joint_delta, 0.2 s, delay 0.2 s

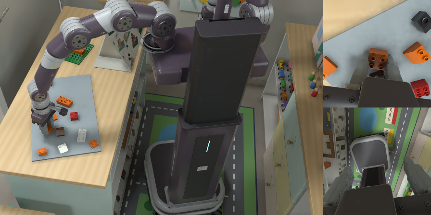R joints -14 22 32 119 0 7 14, 328 -119 959, 0 0 -100, 0 -100 0, 94. L joints 104 70 20 60 0 30 -47, -52 650 810, 0 0 -100, 84 -55 0, 30. Torso joints 808. Base. Camera -1070 444 2065, 64 -17 -75, -18 -98 6

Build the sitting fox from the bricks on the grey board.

R500500500500498501502500 L446381538605498477462470 B500500500
